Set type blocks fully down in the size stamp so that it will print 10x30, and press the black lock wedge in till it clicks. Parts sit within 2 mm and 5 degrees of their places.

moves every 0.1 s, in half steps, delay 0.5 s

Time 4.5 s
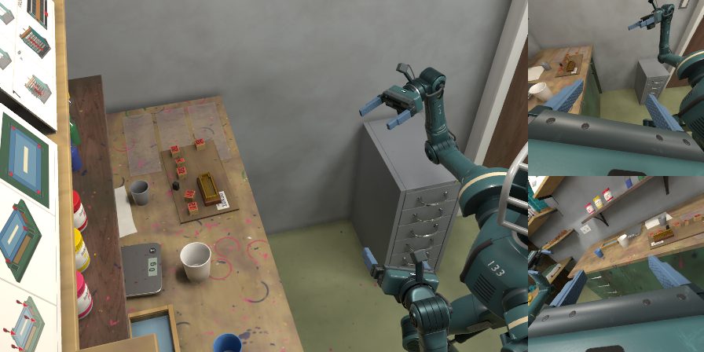C545 R572779575419519444451529582110e638841610 L566774455484536592596528506110e591822375

hold
R500496500 L500496500
R500488500e500488500 L500488500e500488500
R500474500e500476498 L500476500e500474500
R500462500e500464498 L500462500e500462498
R500454500e500454500 L500454500e500454500
R500448500e502446504 L500446500e498448502
R500448500e504448504 L500448500e498450504
R500456500e500456502 L500456500e500456502
R500464500e498464500 L500464500e500464500
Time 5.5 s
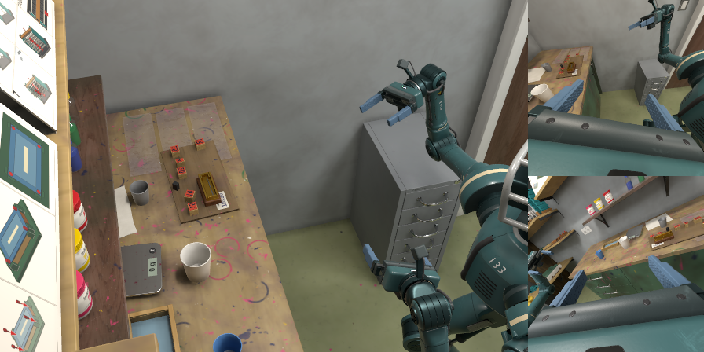C545 R572772575419519444451529582110e638835610 L566767455484536592596528506110e591816375

R500466500e500466500 L500466500e500466500
R500462500e502462500 L500462500e500464500
R500460500e500462500 L500460500e500462500
R500462500e498462500 L500462500e500462500
R500468500e498468498 L500466500e502466498
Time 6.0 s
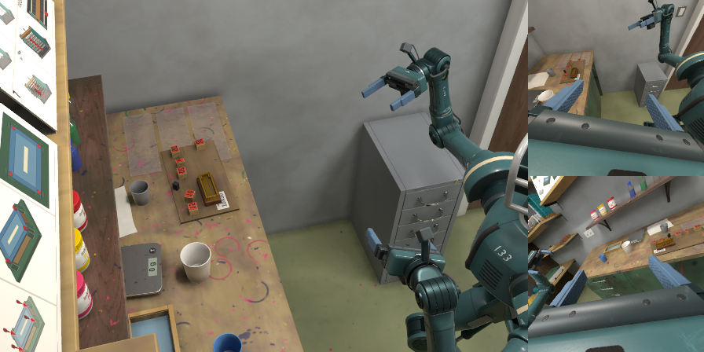C545 R572760575419519444451529582110e638822610 L566755455484536592596528506110e591803376

R500464500e500464498 L500464500e500462500
R500458500e500458500 L500458500e500458500
R500458500e500458500 L500458500e500458500
R500466500e498466498 L500466500e502466498
R500478500e497478494 L500478500e504476496
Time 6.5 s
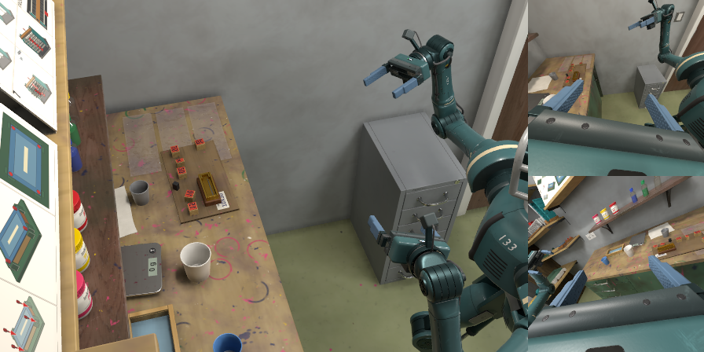C545 R572750575419519444451529582110e638812610 L566745455484536592596528506110e591793376

R500490500
L500498500
hold
hold
hold
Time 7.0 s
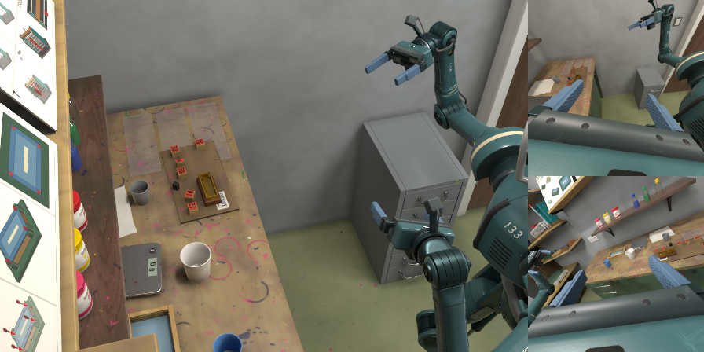C545 R572740575419519444451529582110e638802610 L566735455484536592596528506110e591783375

hold
L500500500 B502498502
B507493504
B512488508
B517484511
B522479514
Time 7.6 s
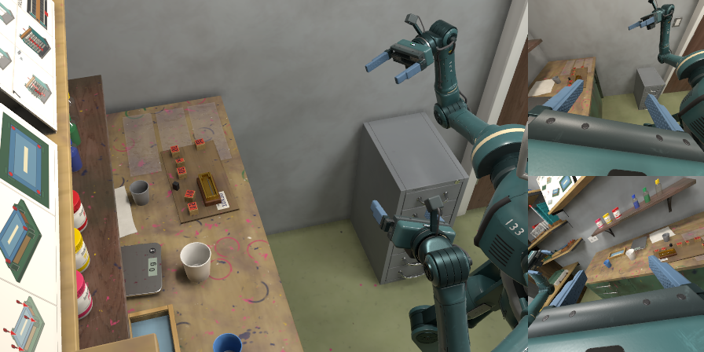C545 R572740575419519444451529582110e638802610 L566735455484536592596528506110e591783375

B526475516
B529472519
B532469521
B535467522
B536466523
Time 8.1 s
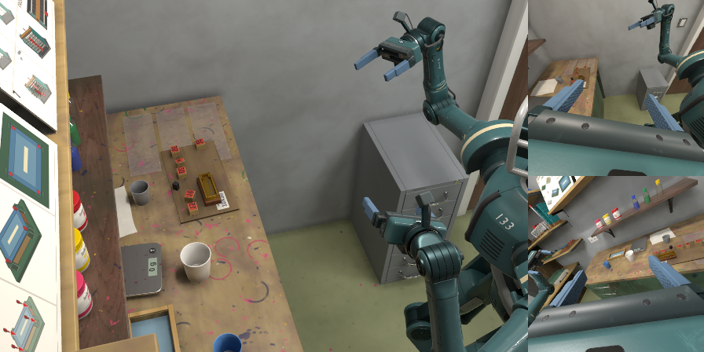C545 R562740579421519442448529580110e626802616 L560735458480536591596528509110e587783380

B537465524
B537465524
B536466523
B535467522
B533469521
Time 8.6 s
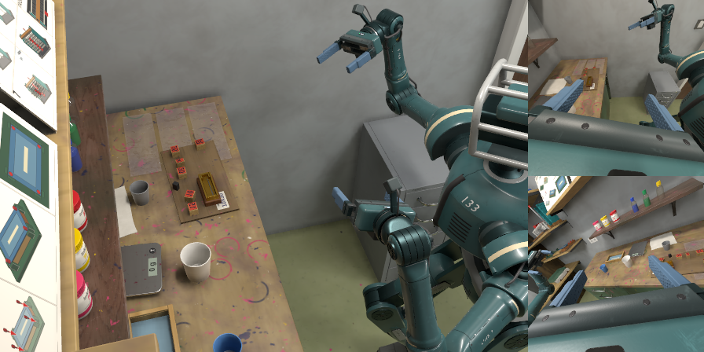C545 R536740588426519435442529576110e597802630 L543735467473536589595528517110e577783391

B530472519
B526475517
B522479514
B518483512
B513487509
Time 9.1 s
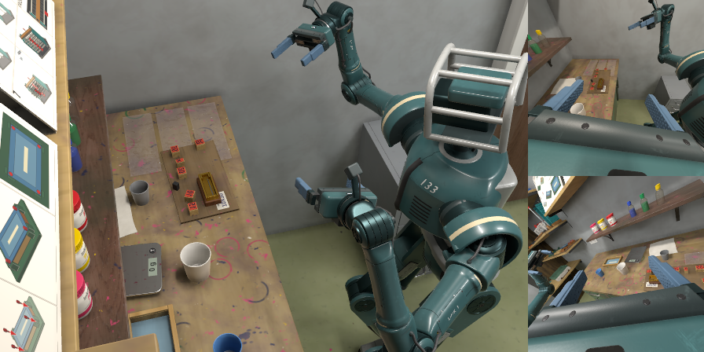C545 R506740594432519429435529570110e564802641 L524735475465536586593528525110e565783403

B508492505
hold
hold
hold
hold
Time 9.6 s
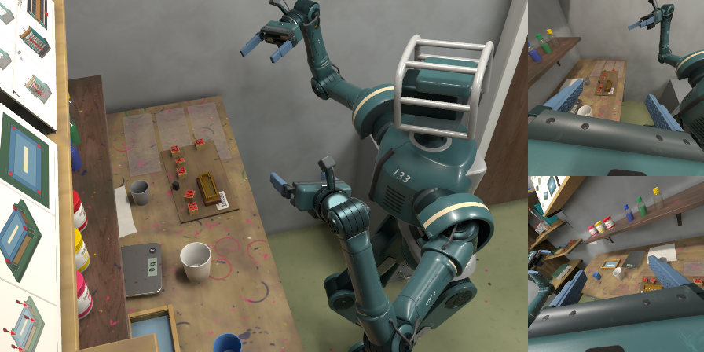C545 R488740597436519426431529566110e544802647 L513735479461536584591528530110e558783409

hold
hold
hold
R487512507502510498500
R472528515504520496500
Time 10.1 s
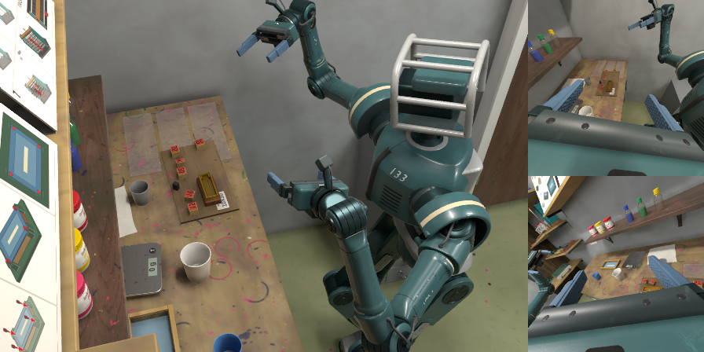C545 R488740597436519426431529567110e543802647 L513735479461536584591528530110e558783409

R457546523509532493500
R446558530511542489500
R441564535513548489500
R439568539515550490500
R439568539513550489500
R439568539513550489500
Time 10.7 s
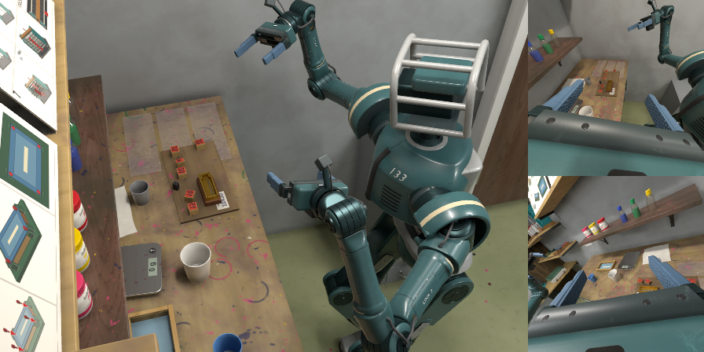C545 R484744599429522433439529574110e544804647 L513735479461536584591528531110e558783409

R441568539515550490500
R445564540513550489500
R452556535511544489500
R461548528509536491500e500428520
R467544524509532493495e509382525
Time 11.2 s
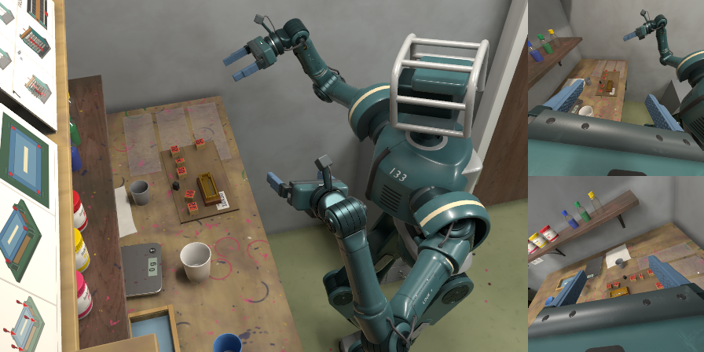C545 R465765610410538480487521597110e549805649 L513735479461536584591528531110e558783409

R475536521507528495500e525328525
R484530516503522494500e516324502
R487526509501518494500e494364479
R485526506501516494500e481404472
R485526508501516494500e473428469
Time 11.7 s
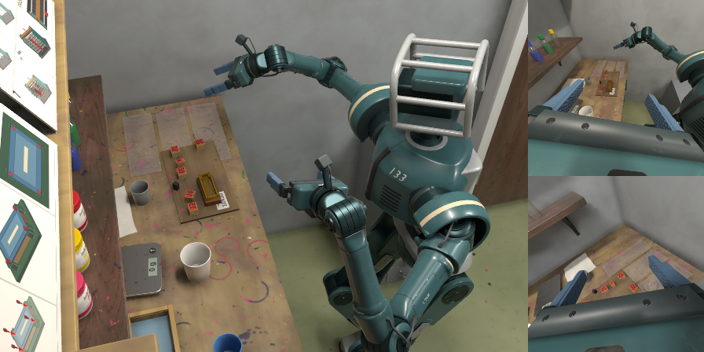C545 R454779618413546516524511596110e551786655 L513735479461536584591528531110e558783409

R485528508501520494491e464434462
R481548508499532492500e437430438
R477568503497544488482e409442417
R480580496494550485500
R488584486488550484479
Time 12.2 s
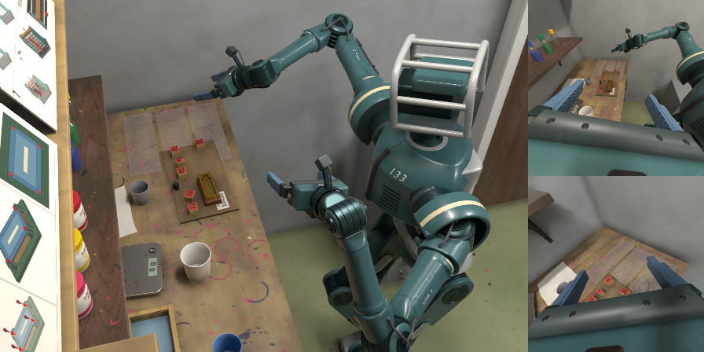C545 R448788622421549536545506589105e549751650 L513735479461536584591528531110e558783409

R492586481484548484500
R495584477484546486482
R497584477483542488500
R498578486487536490497
R496562498493520493500
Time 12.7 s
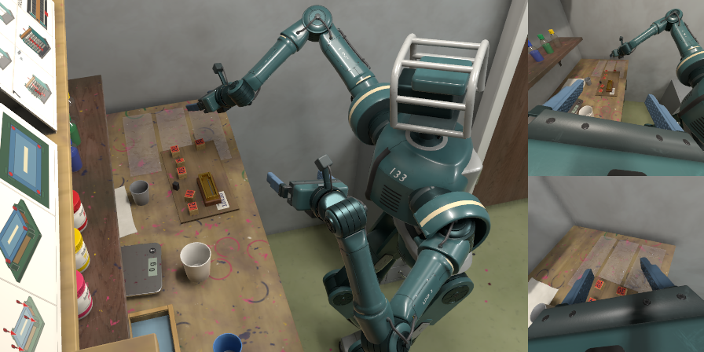C545 R443806622447560560577503564073e526740629 L513735479461536584591528531110e558783409

R495542505496506498500
R497524508
R499512506
hold
R500502502
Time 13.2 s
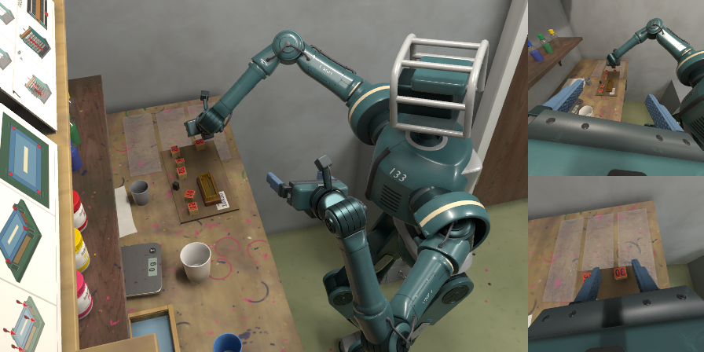C545 R442826617476572566594500534054e510750614 L513735479461536584591528531110e558783409

hold
R500500500
hold
hold
hold
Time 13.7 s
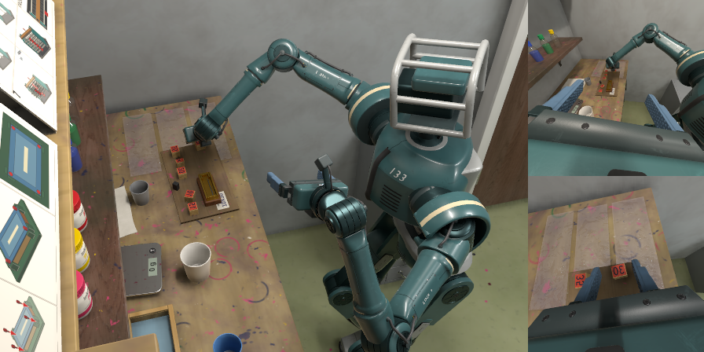C545 R441831619477572565594500533054e510752614 L513735479461536584591528531110e558783409

R499514506500498500491
R499530512500494500490
R499534512
R497530506500498500500
R500524502500498500500
R500514500
R500508500
R500502500
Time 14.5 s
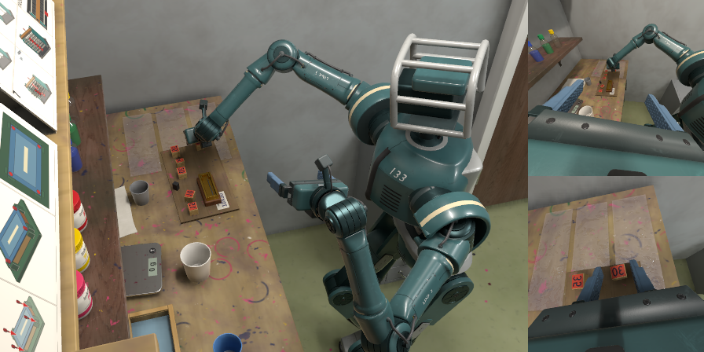C545 R441836620476572564594500535044e509754615 L513735479461536584591528531110e558783409

hold
hold
R500500500500500500476
hold
hold
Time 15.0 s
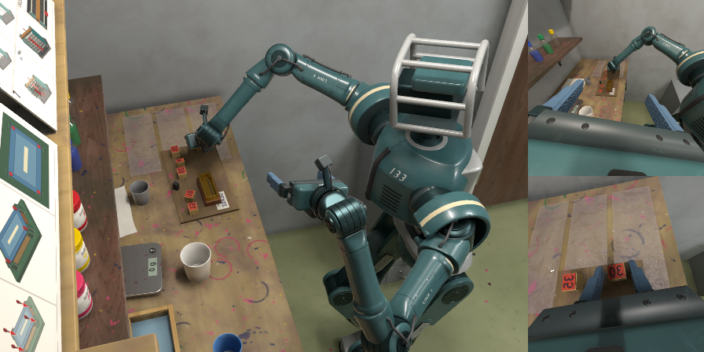C545 R441840621475573564593500536044e508756614 L513735479461536584591528531110e558783409

hold
R500498500
R500482500
R500464498
R503444494500496500500
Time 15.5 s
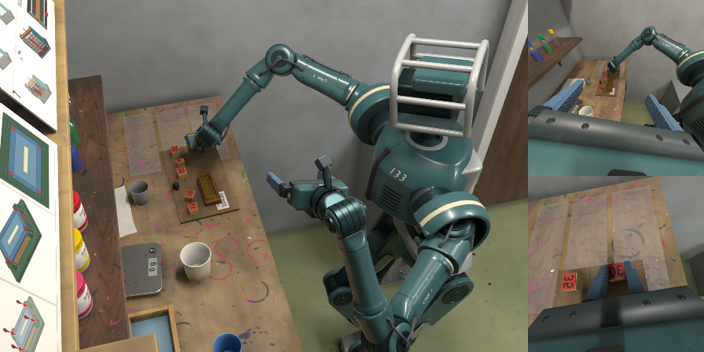C545 R441840621475573564593500536029e508756614 L513735479461536584591528531110e558783409

R506434485500488500500
R512454465500470500500
R516482446500456500500
R519496438500450500500
R522500436500448498500
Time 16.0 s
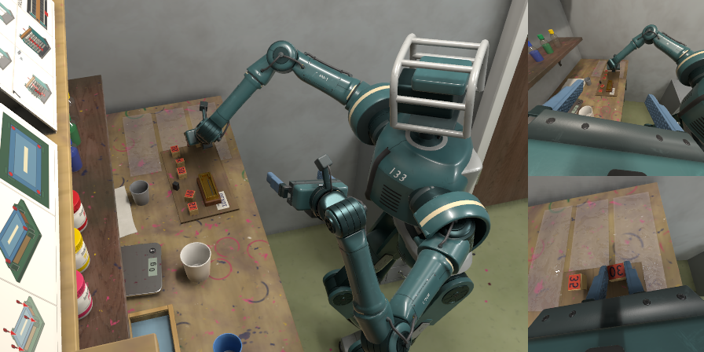C545 R441833620474573564593500538029e510752616 L513735479461536584591528531110e558783409

R524502434500448498500
R524502434498448500500
R524500434498448500500
R524500432500448500500
R524500430500446500500
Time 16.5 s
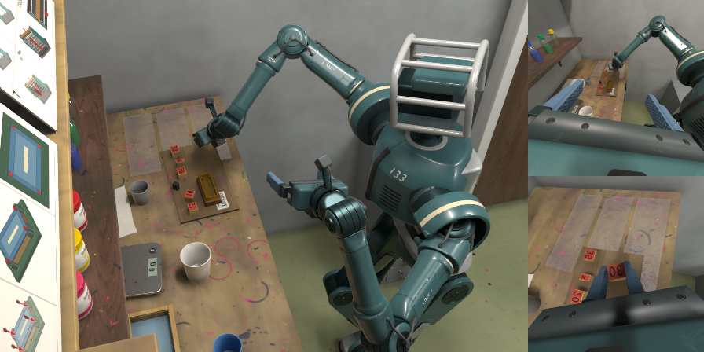C545 R446826606451572549570500571029e518744622 L513735479461536584591528530110e558783409

R526500433498446500500
R526500433498448500500
R528502433500450500500
R526500437500452500500
R525500443500456498500
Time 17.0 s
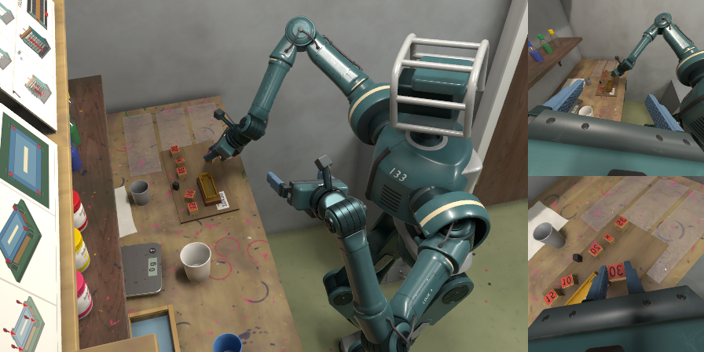C545 R453826587434572519527500596029e523743627 L513735479461536584591528530110e558783409

R519502458498466498500
R513502471498476500500
R508504483500488500500
R503506492500496500500
hold
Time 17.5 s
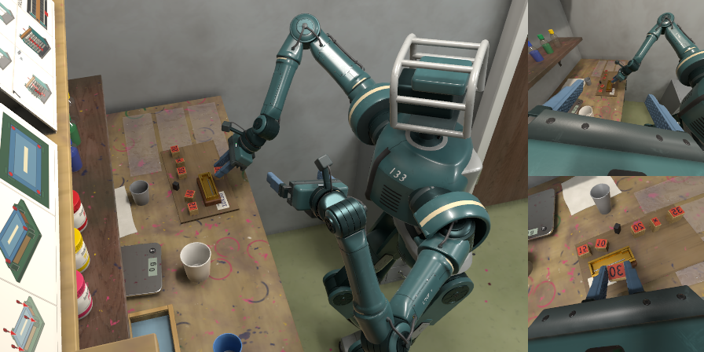C545 R460826569433573487480499598029e526743631 L513735479461536584591528530110e558783409

hold
hold
hold
hold
hold
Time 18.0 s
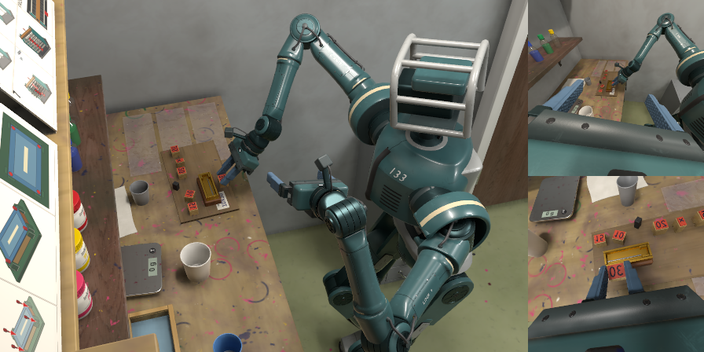C545 R462827565435573479469500595029e526744631 L513735479461536584591528531110e558783409

hold
R483504492
R468506484
R460508481e472496464
R462508481e474498467
R475508489e482504480
R491510495e491508493
R498512498e494510499
R500514500e494512501
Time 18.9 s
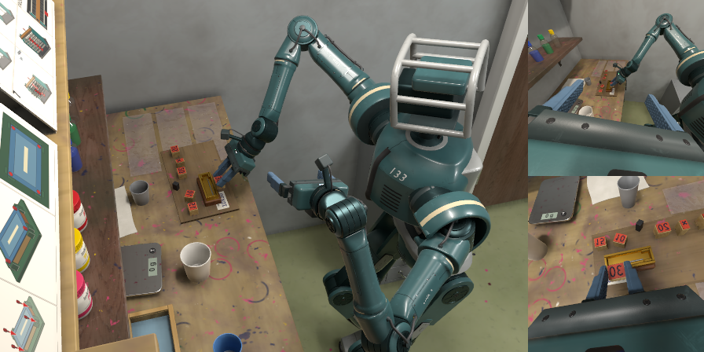C545 R457828563435573479469500595029e521743626 L513735479461536584591528531110e558783409

R500516502e494512501
R500514502e494512499
R500508500e498506500
Re500502500
hold
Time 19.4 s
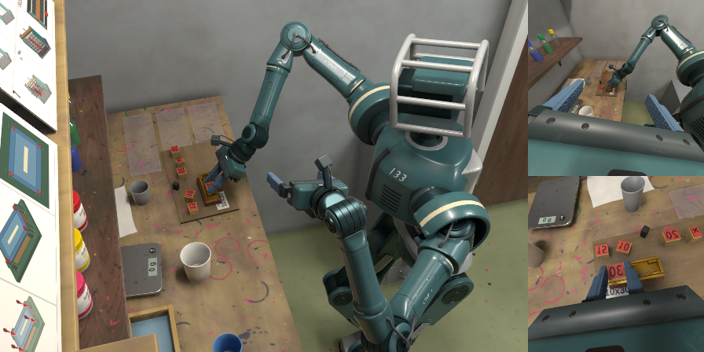C545 R453831560435573479469500595029e518745623 L513735479461536584591528531110e558783409

hold
R500502500500500500515
R500498500500500500509
R502482500
R504466502
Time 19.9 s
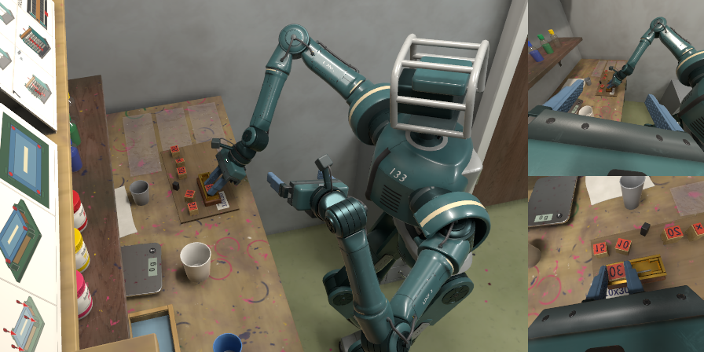C545 R453833561434572479469500595029e517747623 L513735479461536584591528531110e558783409

R507450505498502500500
R513442512500504500504e535454510
R526450539500512500500e545464525
R536466569500520502508e557486549
R543476584500526502500e565506564
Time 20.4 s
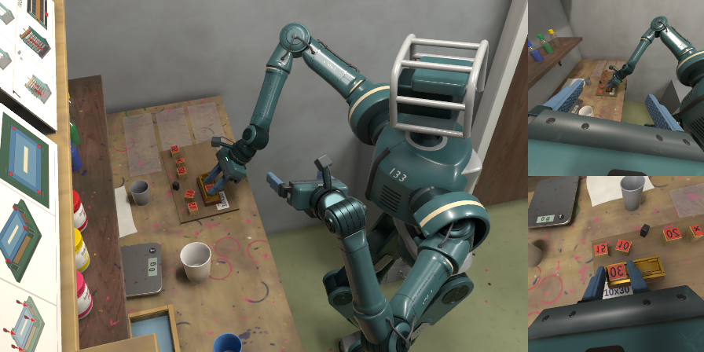C545 R453830561434572479469500595038e519744624 L513735479461536584591528531110e557783409

R542482586500528502503e565516564
R541486579500526502500e564520558
R536488569500522500500
R526492551502516500500
R516496536502512500500
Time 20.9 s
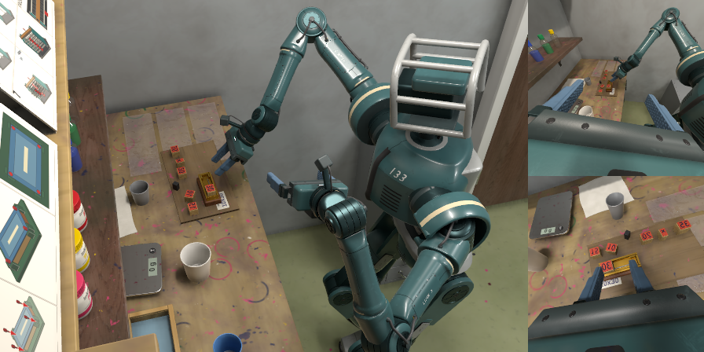C545 R461818574431571488483500598046e533739635 L513735479461536584591528530110e558783409

R508498519
hold
hold
hold
R500500502
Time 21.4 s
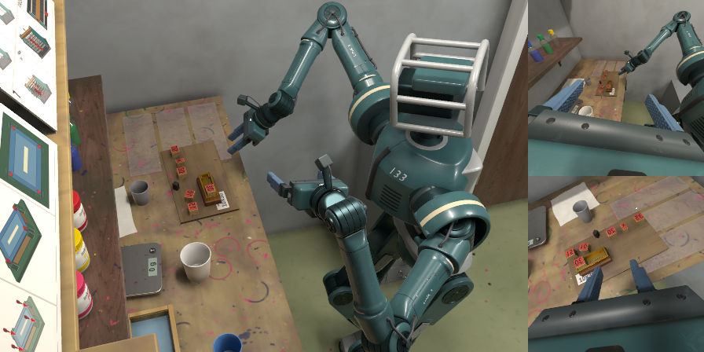C545 R469815590429571500500501600049e547744646 L513735479461536584591528530110e558783409

R499498508500504502500
R496496518500508502500
R495494528500512502500e512516514
R494490538500516504500e518526518
R493492545497520506500e520530520
R494492552497522506500e521540523
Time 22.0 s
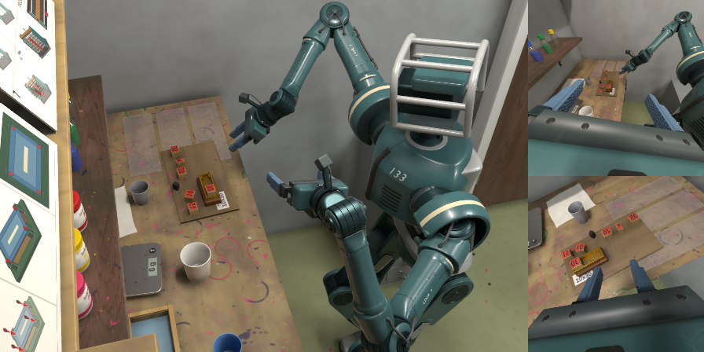C545 R470815592429570502503500600049e548744647 L513735479461536584591528531110e558783409

R496496554498524504500e521550525
R498500552496526502500e514556520
R499504546496526502500e510562519
R500510538496526500500e500568514
R499514524494522497500e491572507
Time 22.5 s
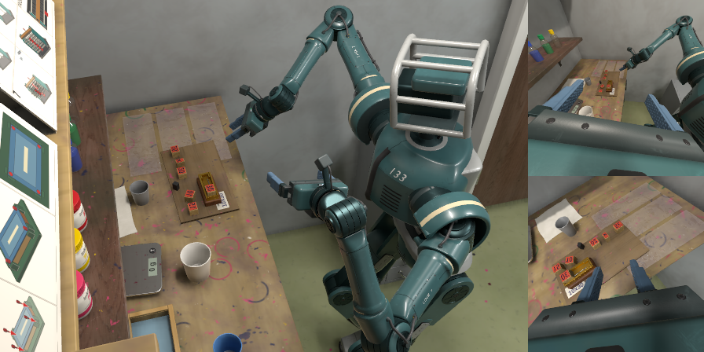C545 R468812604427568513521503598049e553751652 L513735479461536584591528530110e558783409

R499516512495520495500e485572504
R496516500495516495500e476570495
R495514487496514496500e467566490 Le498500500
R495510477499510494500e460560483
R490502467501506494500e452550478
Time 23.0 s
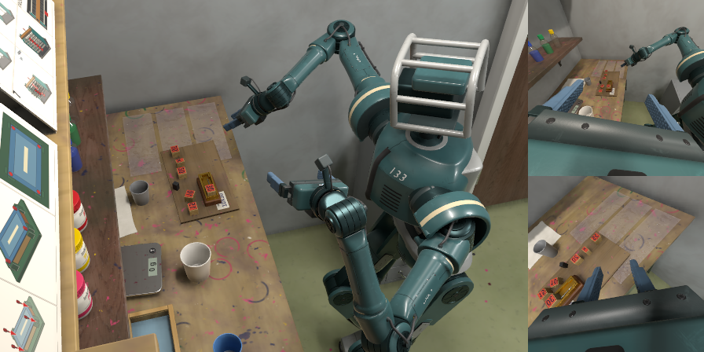C545 R468814614432569525541507591049e555768656 L513735479461536584591528531110e558783409

R490498463501504494500e451538474
R490492463502502496500e453530472
R490490463504500496500e453516472
R492488465504500496500e457512473
R494484469506500499500e463508475
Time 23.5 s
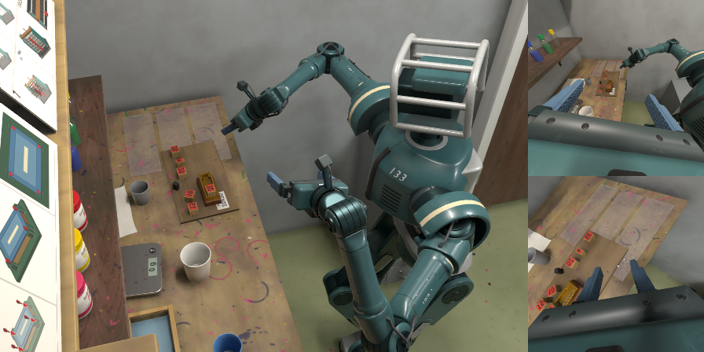C545 R466817610439573530551507586049e545785653 L513735479461536584591528531110e558783409

R495486475e470502478
R496488481504498500500e480500486
R497494488
R499496494
hold
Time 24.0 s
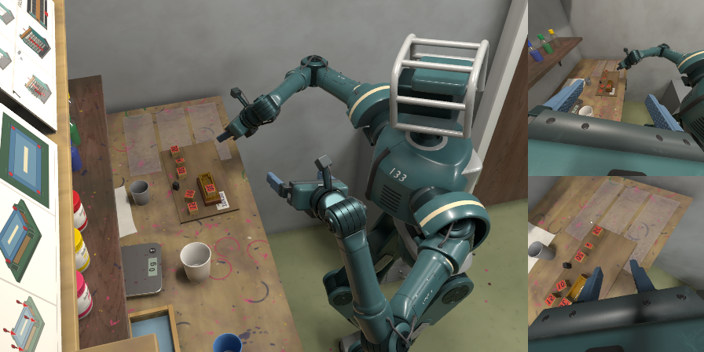C545 R464814600442574534552502585049e533790645 L513735479461536584591528531110e557783409

hold
hold
R486506500500510500500
R468512498500520498500
R448520496498530498500e449508452
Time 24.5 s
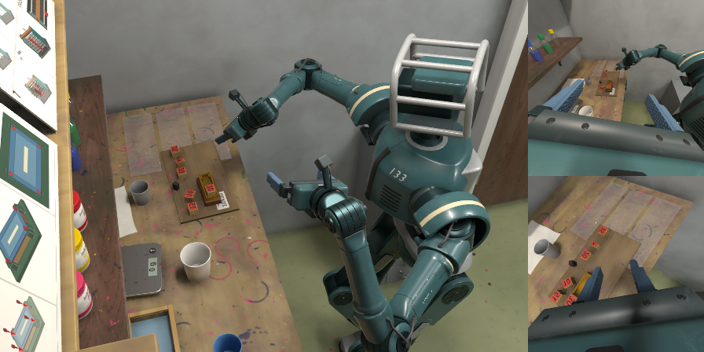C545 R463812597441573534551501586049e530790643 L513735479461536584591528531110e557783409

R432524494498540498500e439496440
R425526491498546498500e432486428
R423528491498548500500e435476422
R423528491498546500500e441472417
R427528491498544500500e446470409
R438534497498538500500e458478414
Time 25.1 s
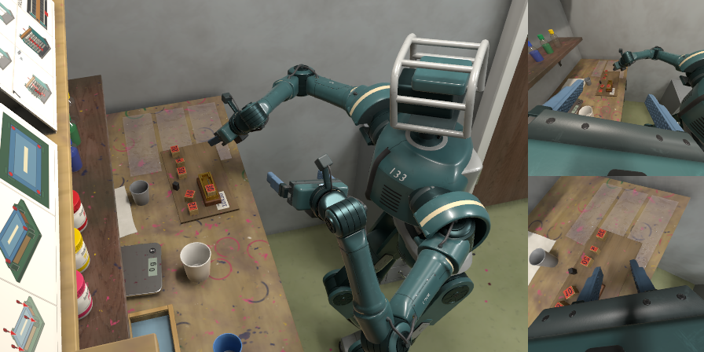C545 R455816597450574544566500575049e519792633 L513735479461536584591528531110e557783409

R447542502498530500500e471496422
R467544504498518500500
R487538507
R497526508500500502500
R499516506
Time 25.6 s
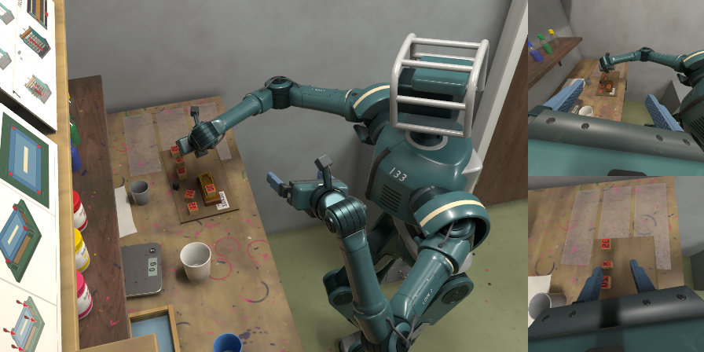C545 R434824594474576560592500540049e504785609 L513735479461536584591528531110e558783409

hold
hold
hold
hold
hold
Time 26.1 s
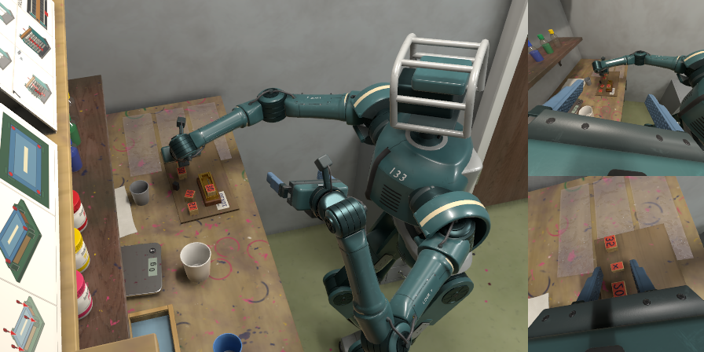C545 R428833596481577562596500529049e502788602 L513735479461536584591528531110e558783409

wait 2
R497512508498498500492
R496522514498496500491
R497526512498496500500
R498524504
R500518500
R500514498
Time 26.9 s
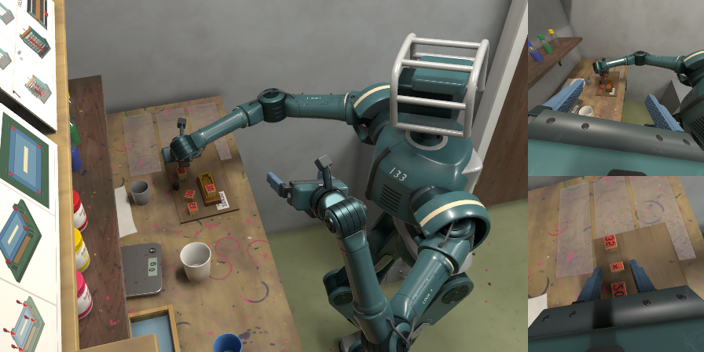C545 R428835596481577561595500530049e502788603 L513735479461536584591528531110e558783409

hold
hold
hold
hold
hold
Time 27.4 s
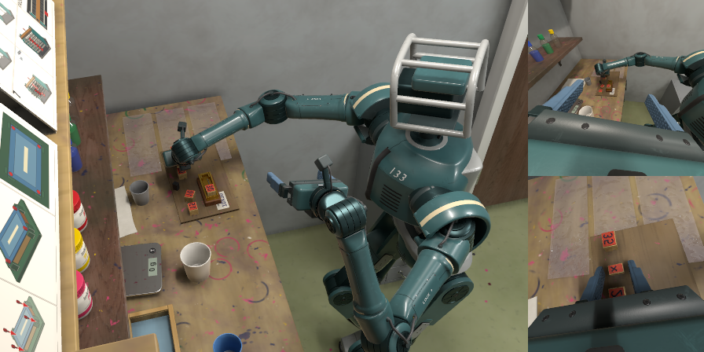C545 R428841598480577560595500531040e503791603 L513735479461536584591528531110e558783409

R500500500500500500476
hold
hold
hold
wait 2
R500490500
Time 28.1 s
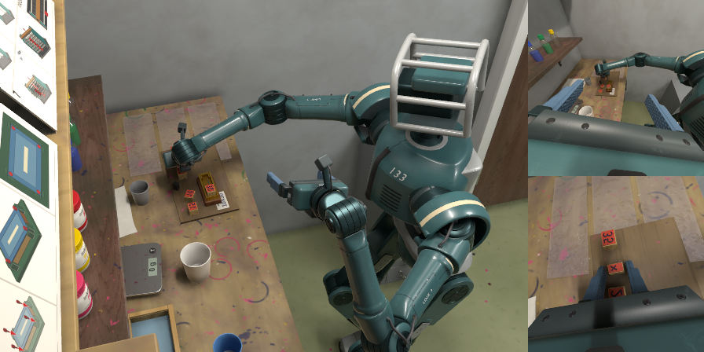C545 R427841598480577560595500532026e503791603 L513735479461536584591528531110e558783409

R500470500
R500446500500498500500
R500428498500492500500
R501432494500478500500
R503460490500460500500
R506484487500448500500
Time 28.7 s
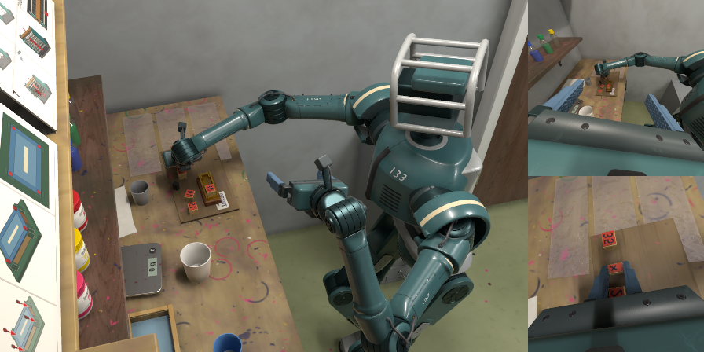C545 R427838598480577560595500532025e503789604 L513735479461536584591528531110e558783409

R506496485500446500500
R504500482500446500500
R504502480498444500500
R506502481498442500500
R508502481500444500500
